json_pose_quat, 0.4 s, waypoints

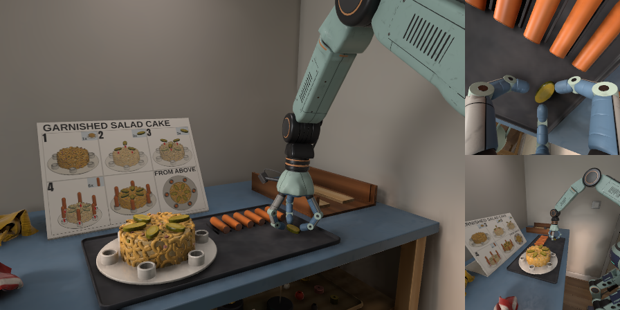R 514 -114 13, -1 7 -100, -3 -100 -7, 44, tips 0 -31 133, 26 15 132, -26 15 132. Base. Camera -111 423 352, 85 -49 -19, -50 -87 1
{"arm": {"position": [0.514, -0.114, 0.013], "rotation": [0.034, -0.999, 0.013, 0.005], "gripper": 0.044, "thumb": [0.000, -0.031, 0.133], "index": [0.026, 0.015, 0.132], "middle": [-0.026, 0.015, 0.132]}, "base": [0.000, 0.000, 0.000]}

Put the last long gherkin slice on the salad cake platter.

{"arm": {"position": [0.508, -0.117, 0.033], "rotation": [-0.002, -0.977, 0.187, 0.105], "gripper": 0.042, "thumb": [0.000, -0.029, 0.132], "index": [0.025, 0.015, 0.133], "middle": [-0.026, 0.014, 0.133]}}
